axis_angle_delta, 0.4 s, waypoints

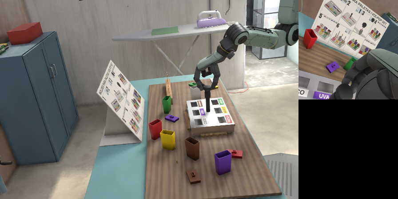R 398 327 182, 0 0 -100, 100 2 0, 25, tips 13 34 148, 31 81 150, 8 76 148, -13 52 68. Base. Camera 101 1487 724, 41 -80 -44, -91 -40 -12

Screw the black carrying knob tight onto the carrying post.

position: -0.1 0.4 0.0; rotation: 0.01 -0.01 -1.00 11.2; gripper: 0.8; thumb: 1.5 1.6 -0.4; index: -0.2 -0.9 -0.2; middle: 0.0 -0.1 -0.1; ring: 0.0 0.0 0.0
